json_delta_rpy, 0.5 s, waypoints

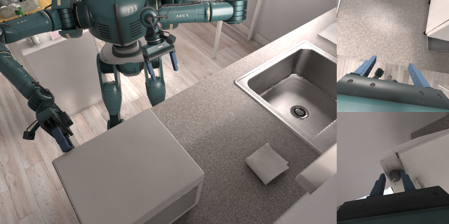R 694 -143 244, 87 48 -8, -14 9 -99, 41. L 364 157 184, 37 18 -91, 44 -90 0, 88. Base. Camera 1064 92 848, -61 7 -79, 13 99 -2

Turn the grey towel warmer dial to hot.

{"right": {"position": {"x": -0.8, "y": 0.5, "z": 5.8}, "rotation": {"roll": 37.3, "pitch": 17.0, "yaw": 5.6}, "grip": 0.30}, "left": {"position": {"x": -0.8, "y": 0.6, "z": 0.2}, "rotation": {"roll": 0.0, "pitch": -0.1, "yaw": 0.0}}, "base": {"forward": -0.1, "left": 0.2, "turn_left": 0.0}}
